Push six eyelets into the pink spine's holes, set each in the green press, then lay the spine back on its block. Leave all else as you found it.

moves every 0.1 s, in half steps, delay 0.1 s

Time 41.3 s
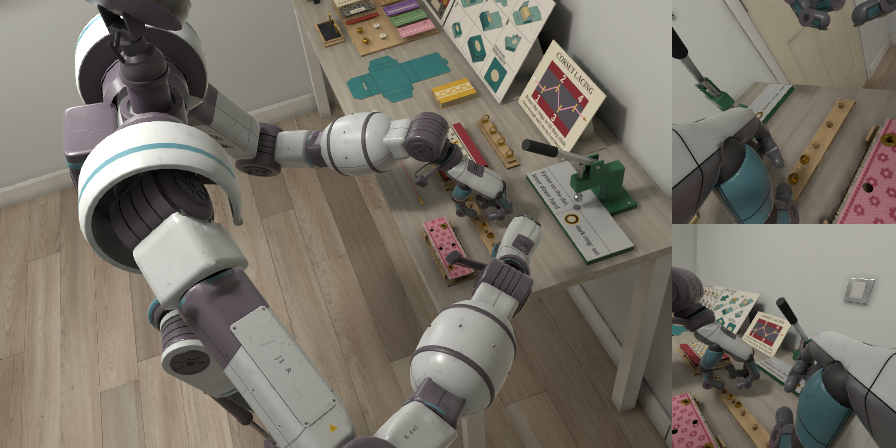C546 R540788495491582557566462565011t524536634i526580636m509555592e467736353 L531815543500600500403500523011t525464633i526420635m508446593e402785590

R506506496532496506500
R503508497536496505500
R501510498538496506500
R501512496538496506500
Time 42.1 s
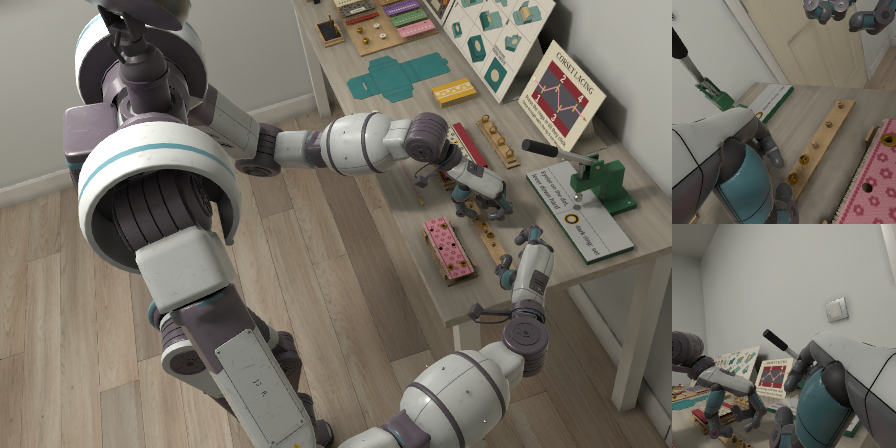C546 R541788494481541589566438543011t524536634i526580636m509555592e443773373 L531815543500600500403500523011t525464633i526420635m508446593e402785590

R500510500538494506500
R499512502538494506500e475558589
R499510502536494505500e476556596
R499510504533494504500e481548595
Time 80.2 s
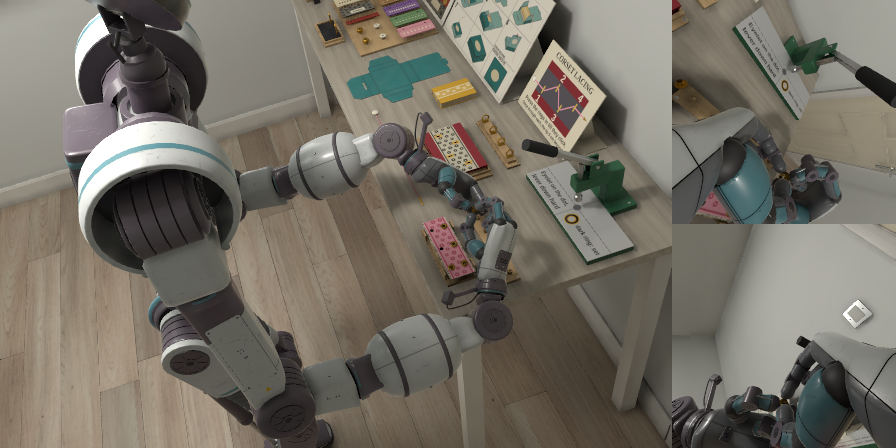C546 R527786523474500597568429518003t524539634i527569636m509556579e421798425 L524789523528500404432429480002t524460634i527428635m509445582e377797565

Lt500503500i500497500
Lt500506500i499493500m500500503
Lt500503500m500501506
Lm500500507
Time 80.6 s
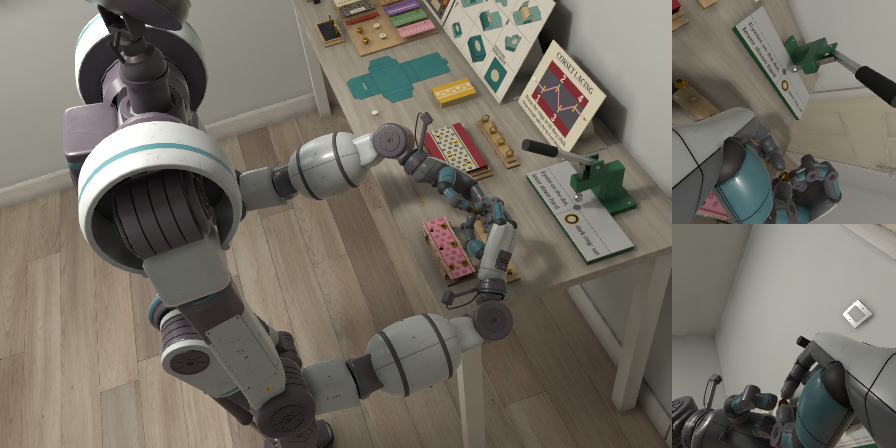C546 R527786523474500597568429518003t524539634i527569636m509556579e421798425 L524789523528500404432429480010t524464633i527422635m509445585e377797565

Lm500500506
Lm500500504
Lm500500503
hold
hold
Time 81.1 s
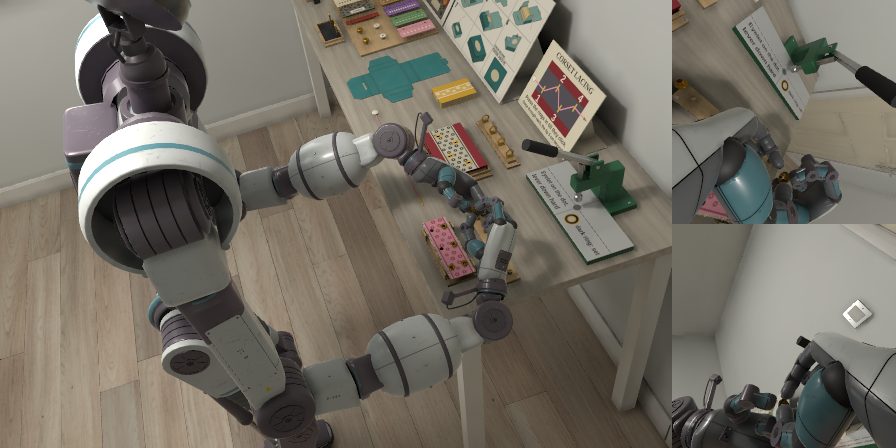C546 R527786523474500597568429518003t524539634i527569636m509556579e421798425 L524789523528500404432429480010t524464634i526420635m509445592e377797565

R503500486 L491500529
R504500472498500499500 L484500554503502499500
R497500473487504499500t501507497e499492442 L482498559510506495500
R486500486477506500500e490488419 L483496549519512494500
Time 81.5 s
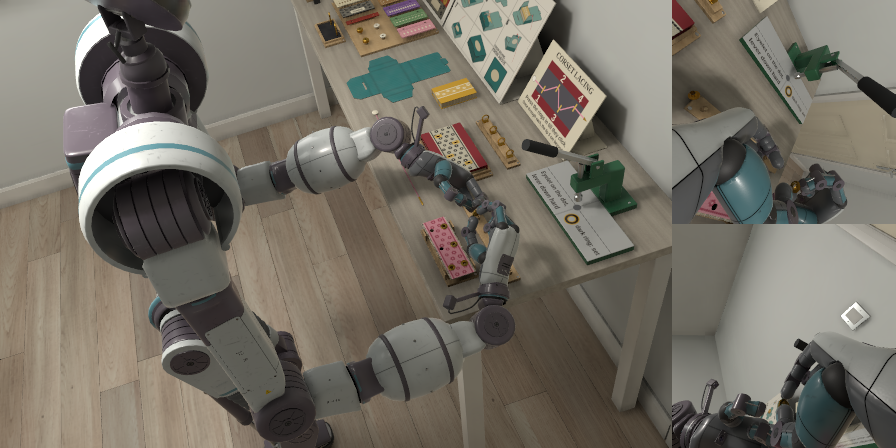C546 R527786519475504597568430520003t524539634i527569636m509556579e421797420 L522789531527503404431431479010t524464634i526420635m509445592e375796571

R479502492468508501500 L486492536526516493500
R476502495464510499500 L490492526531518491500
R475500497464510499500 L493492525533518491500
R474500496464510499500 L492492527533518491500
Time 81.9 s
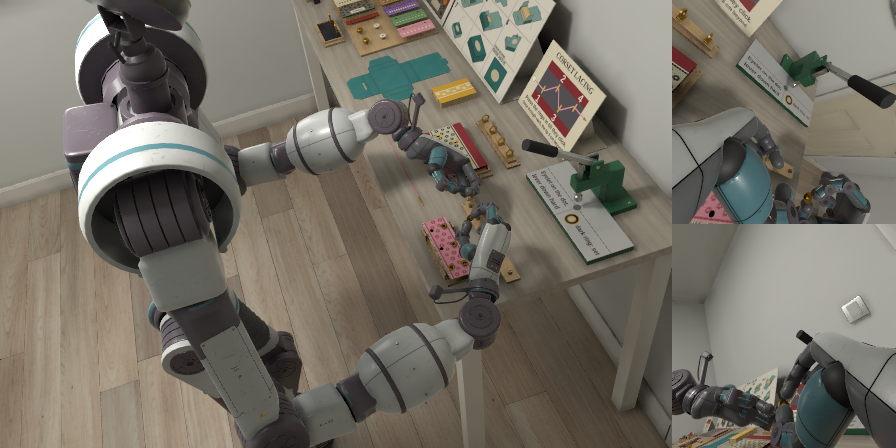C546 R523788518481528594570437533003t524539634i527569636m509556579e419793401 L519788538516522404424440473010t524464634i526420635m509445592e377791584

R475500497464512499500 L491492524533520491500
R475500497464512499500e541442387 L490492522531520491500
R478500496468510499500e556434393 L492492521529516492500
R480498497472508500500e557438413 L493494519526514493500
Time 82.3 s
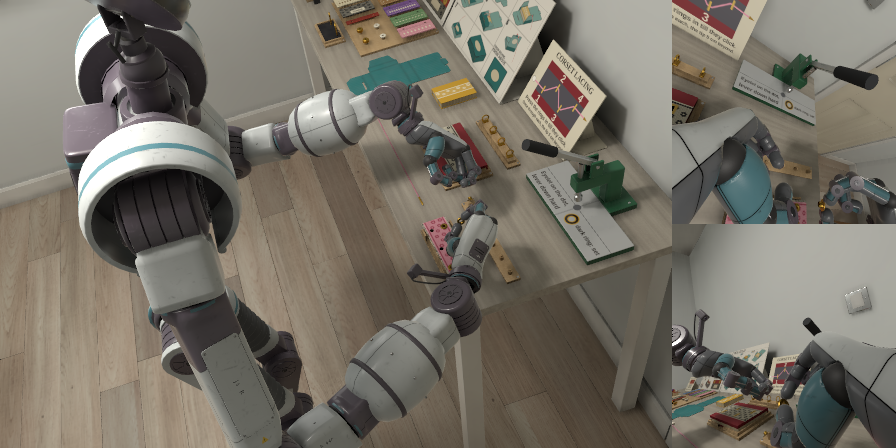C546 R519789518487549586573445542003t524539634i527569636m509556579e423786385 L517787543507541409418451472010t524464634i526420635m509445592e379787593

R479498498475506499500e537458448 L492494516524514492500
R478498500473506498500e501492487 L491494518524514492500
R480498501470508499500e473520522 L491494518526514493500
R480502501468510501500 L488494519528516494500
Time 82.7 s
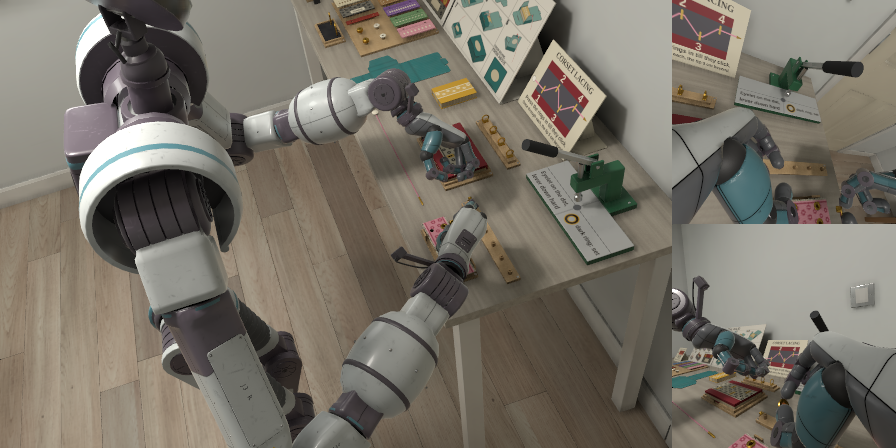C546 R514790517492565575575454548003t524539634i527569636m509556579e430778373 L515787547501557418412461472010t524464634i526420635m509445592e381783601

R481502499464510499500 L490490520530518490500
R481502499462510498500 L490494520531520491500
R480504501462510498500 L490494522533518491500
R483512504462510498500 L488492521533518491500
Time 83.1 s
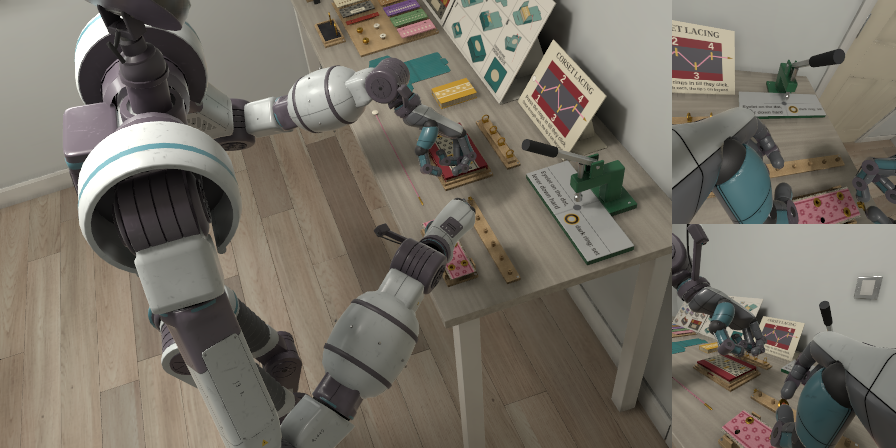C546 R510791516497584555579468553003t524539634i527569636m509556579e423786385 L512786552495577436406474476010t524464634i526420635m509445592e384776611

R486522510462510498500 L488494519531518491500
R491532514461510500500 L488494519531518491500
R495540518461510500500 L488494519531518491500
R497546520462510498500 L488494519531518491500
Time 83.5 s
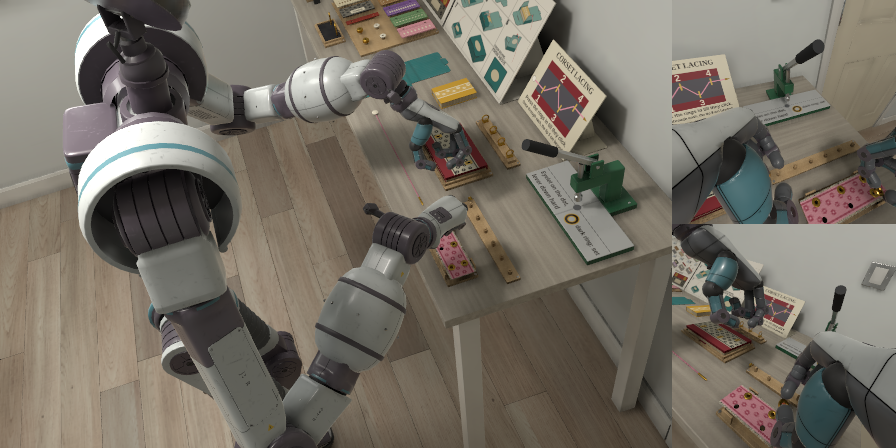C546 R508798518500595531583483553003t524539634i527569636m509556579e424791397 L509785557494590456402486484010t524464634i526420635m509445592e385771617

R496546522464510499500 L487494518533518491500
R497544520464508499500 L485496518533518491500
R497540518468508501500 L487496518531518491500
R497540514477506500500 L488496519531518492500
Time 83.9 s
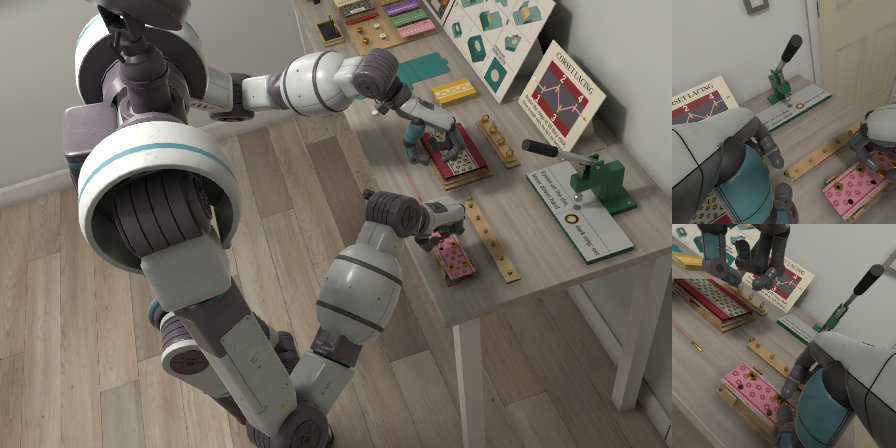C546 R507807520502600509586494551003t524539634i527569636m509556579e427794407 L507785562495597477400494494010t524464634i526420635m509445592e385767622

R497536507 L487496517529518492500
R497524501496500500500 L489496513524514492500
L490498509519510494500
L495500507511506498500
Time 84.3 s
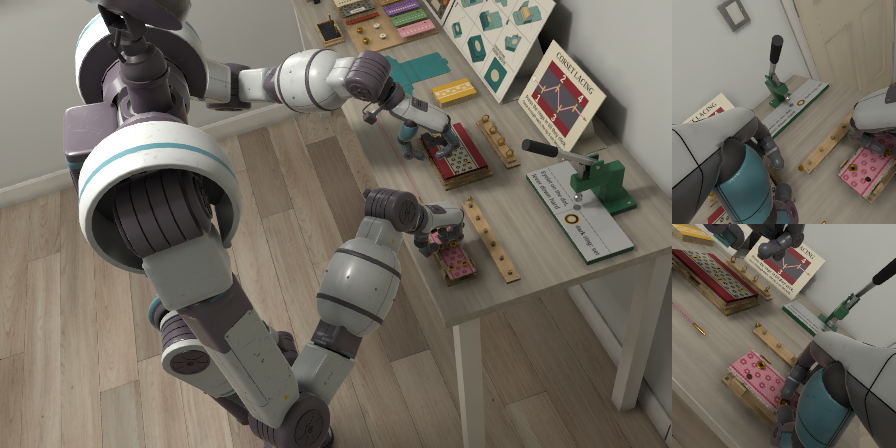C546 R506813521501600501587498549003t524539634i527569636m509556579e427795412 L504784566500600499400500505010t524464634i526420635m509445592e384762627

hold
L500500500
hold
hold
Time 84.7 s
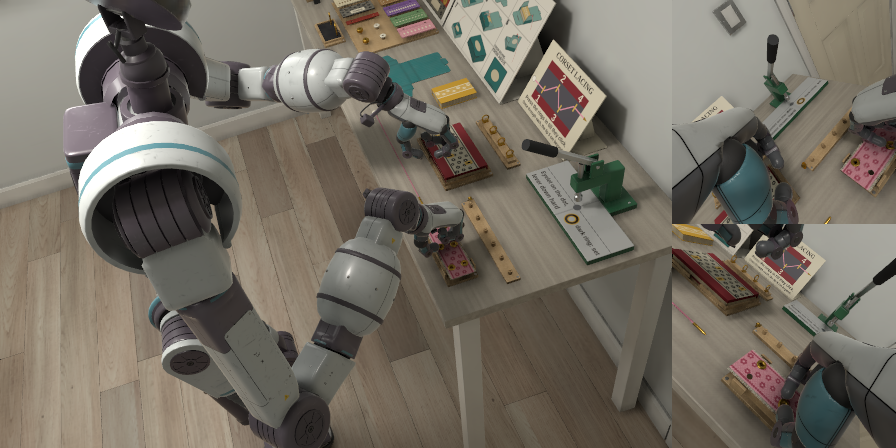C546 R507813521501600501587498549003t524539634i527569636m509556579e427795412 L504784567500600500400500506010t524464634i526420635m509445592e384761627

hold
R502500501
R503500503
R504502506
hold
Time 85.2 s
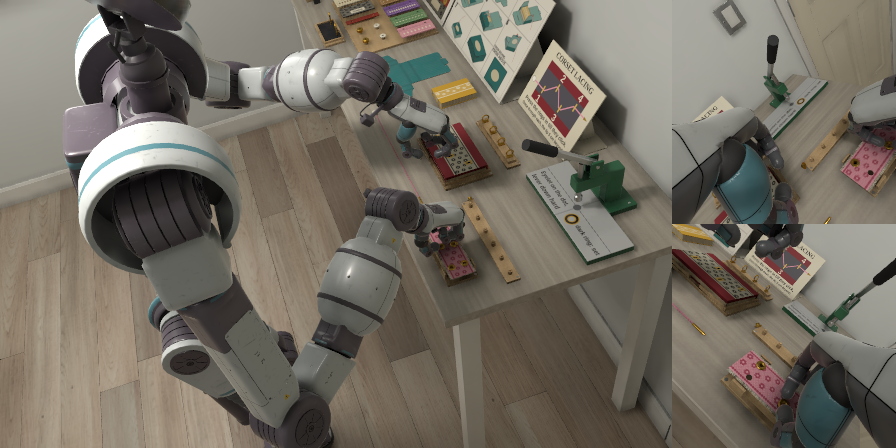C546 R507813522501600501587498549003t524539634i527569636m509556579e428795413 L504784567500600500400500506010t524464634i526420635m509445592e384761627

R500502500
R498502499
R500504500
hold
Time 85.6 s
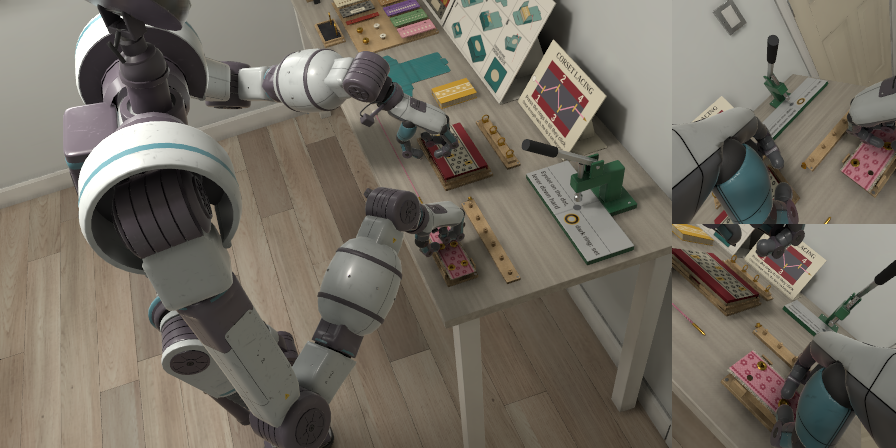C546 R507814522501600501587498549003t524539634i527569636m509556579e427795413 L504784567500600500400500506010t524464634i526420635m509445592e384761627

R500502500
R500502500
R500504500
R500504500
R500504500t501507496i501494497
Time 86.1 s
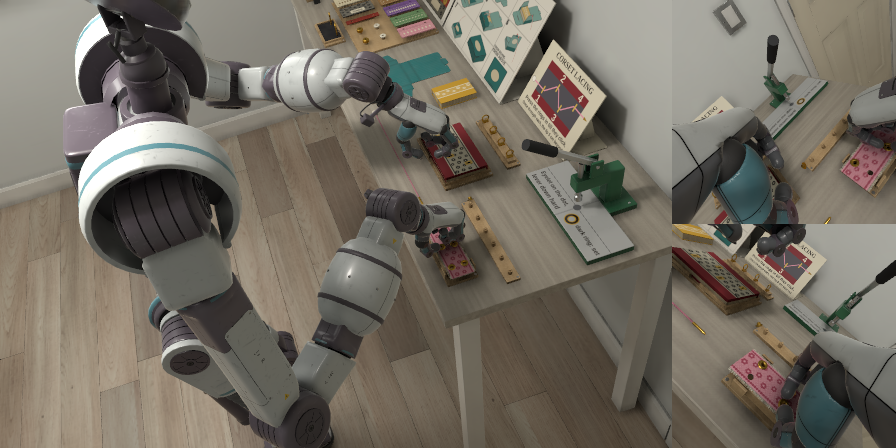C546 R507814522501600501587498549003t524539634i527569636m509556579e427795413 L504784567500600500400500506010t524464634i526420635m509445592e384761627

R500504500
R500504500
R500504500
R500500500
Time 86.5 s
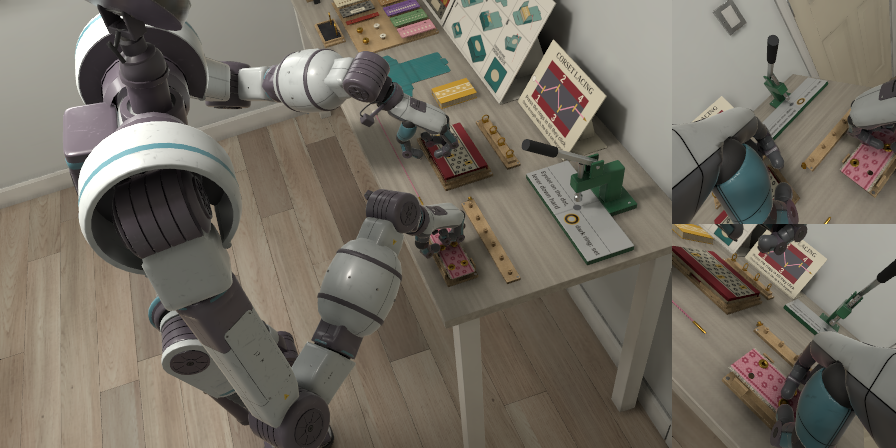C546 R507815522501600501587498549003t524539633i527569636m509556579e427795413 L504784567500600500400500506010t524464634i526420635m509445592e384761627

hold
hold
hold
hold
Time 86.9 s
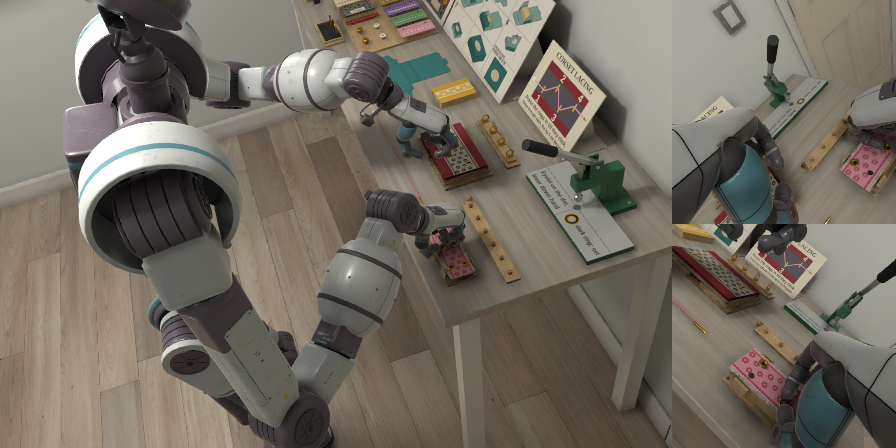C546 R507815522501600501587498549003t524539633i527569636m509556579e427795413 L504784567500600500400500506010t524464634i526420635m509445592e384761627

hold
Rt501505498i501496498
Rt500501499i500499499
Rt500499500i500501500
hold
Rt500498500i500501500
Rt500498500i500502500m500500501
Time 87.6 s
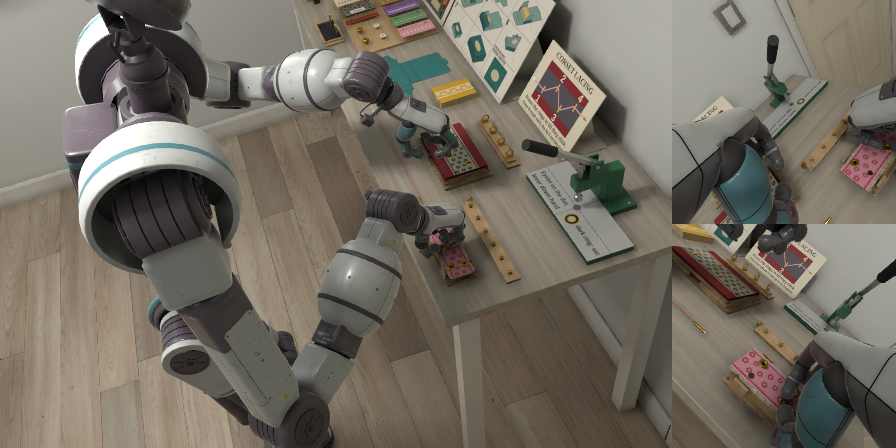C546 R507815522501600501587498549006t524537633i527570636m509556579e427795413 L504784567500600500400500506010t524464634i526420635m509445592e384761627

Rt500498500i499503500
Rt500501500i499506499m500499506
Rt500502500i499504499m500498509
R500498500t500503500m500499509
R500496500t500503500m500500507
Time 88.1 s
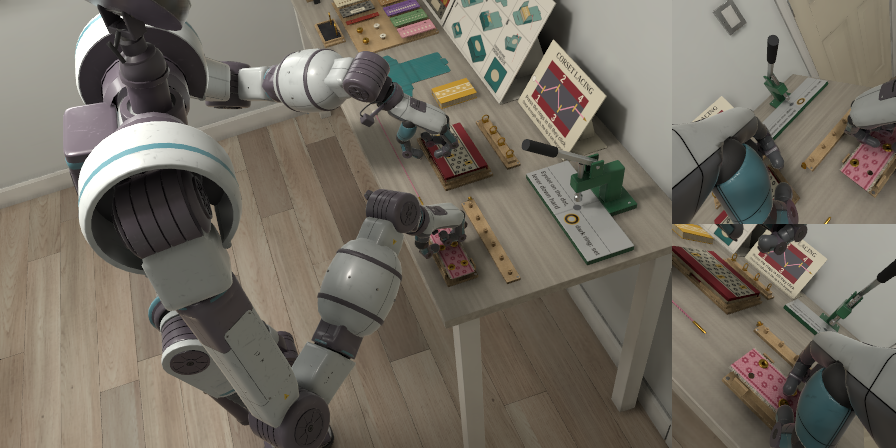C546 R507815522501600501587498549006t524538633i526575635m509554587e427795413 L504784567500600500400500506010t524464634i526420635m509445592e384761627

R500494500t500503500
R500492500i500498500m500500503
R501492498t500504500i501495500
Rt500504500
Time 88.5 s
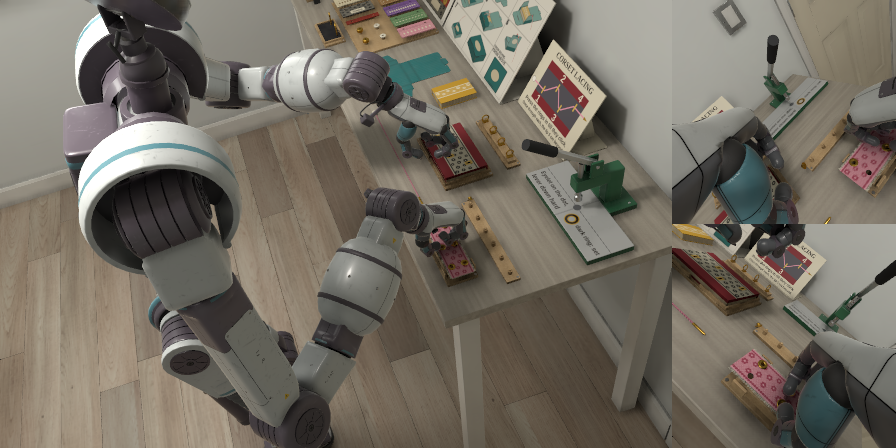C546 R507813522501600501587498549002t524541633i527573635m509554593e428795413 L504784567500600500400500506010t524464634i526420635m509445592e384761627

R501500498t500504500i501495500
R501502498t500503500i501495500
R501506498t500503500i500495500
R501510498t500503500
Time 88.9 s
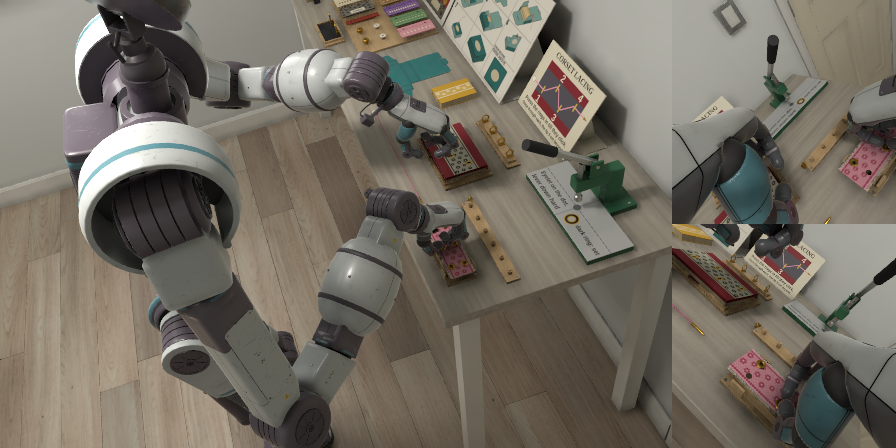C546 R507814522501600501587498549000t524545633i528568636m509554593e428795413 L504784567500600500400500506010t524464634i526420635m509445592e384761627

R500512500t500504500
R500512500t500504500
R498516499t500501500
R498520499t500501499i500498500m500500499
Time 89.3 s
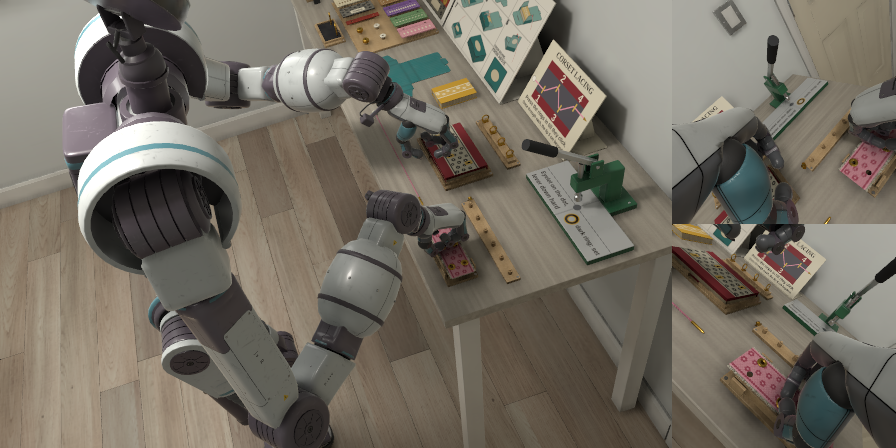C546 R507815522502600501587498549000t524548633i528566635m509554593e427795412 L504784567500600500400500506010t524464634i526420635m509445592e384761627

R500520500t501503499i501496499m500500496
R500520500t501504498i501495498
Rm500500496
Rm500500496
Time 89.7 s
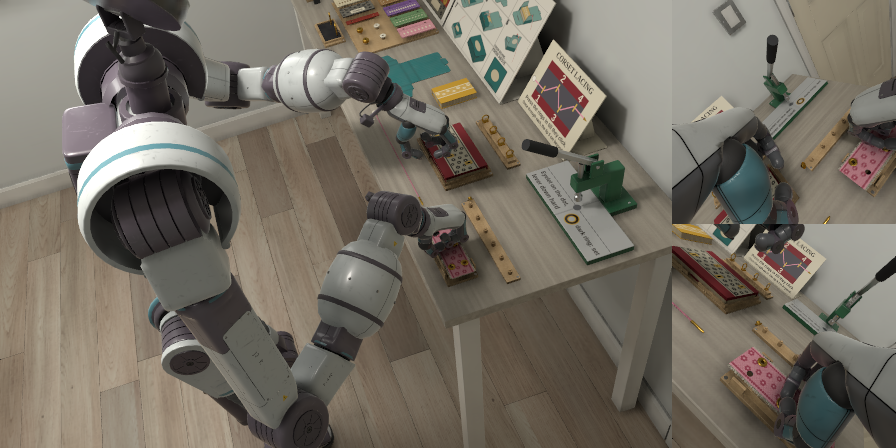C546 R508816522502600502587498549000t524549631i528564633m509554589e427795412 L504784567500600500400500506010t524464634i526420635m509445592e384761627

Rm500500496
hold
R498514499m500500496 L500498506500502500500
R498502499 L489496530500506500500
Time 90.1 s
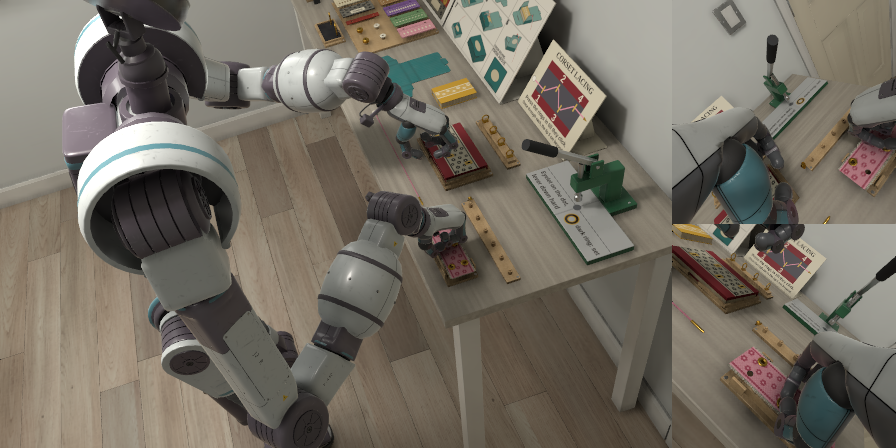C546 R508816522501600502587498549000t524549631i528564633m509554584e427795413 L504784567500600500400500507010t524464634i526420635m509445592e383761628

R497488501i500497500 L476492557500512500500
R500466504t501500500i500501500m500500502 L465488581500518500500
R508452518499502497500t500495501i499508501m500500507 L458488593498522499500
R524466550500508500500t500491502i498512501m499500510 L455490601498524499500
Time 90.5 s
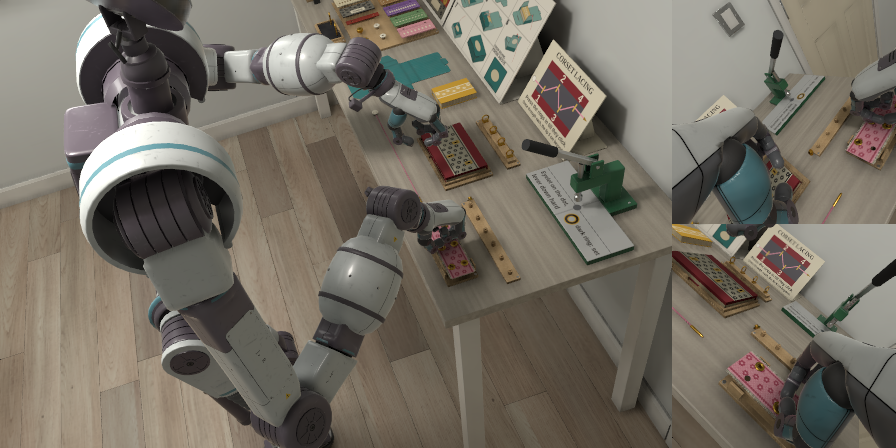C546 R508809523502600501587498549000t524547632i528567634m509554585e429795415 L497782582500600501402500519010t524464634i526420635m509445592e371747639

R538490581499514502500t500492501i498511501e559496580 L455492601500524500500
R546500599499514502500m500500503e600478568 L458492600499522502500
R550504600498514499500i500502500m500500501e621464554 L463492591497520501500
R548506598500516500500e598466569 L471494570497516501500
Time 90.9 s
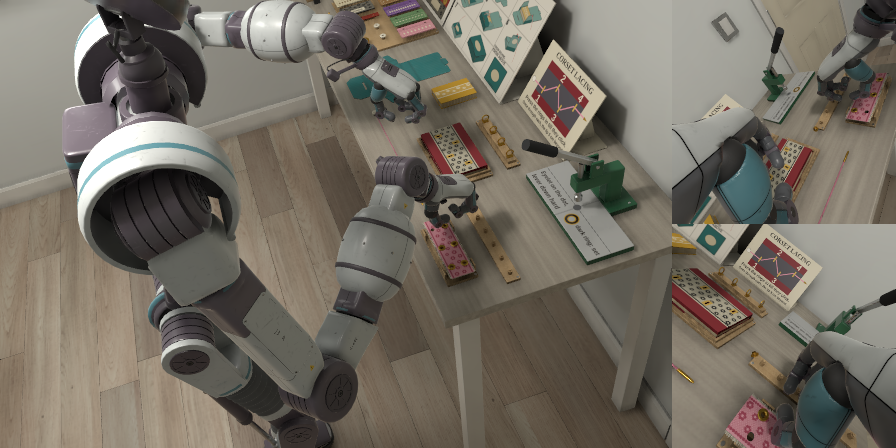C546 R517808542501600500592499540006t524540633i526577635m509554592e447791430 L488780602500600501406500535010t524464634i526420635m509445592e357723650

R544504592500516500500e558476589 L479496550500510500500
R537508583502512501500e527486587 L487498527500506500500
R530518567502510501500e512490571 L494500511
R518530537
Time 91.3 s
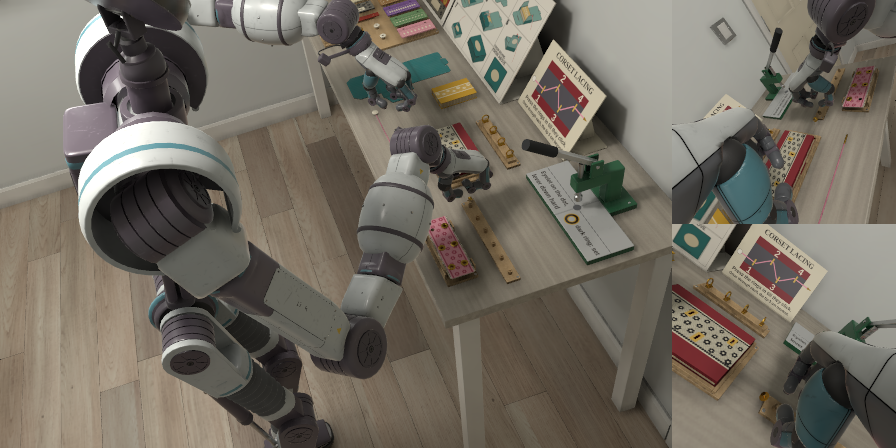C546 R525810559500600500595500531006t524539633i527577635m508554593e456787448 L485779609500600500408500540010t524464634i526420635m509445592e354714653

R506532511
R501522498
R499508497501500498500
hold
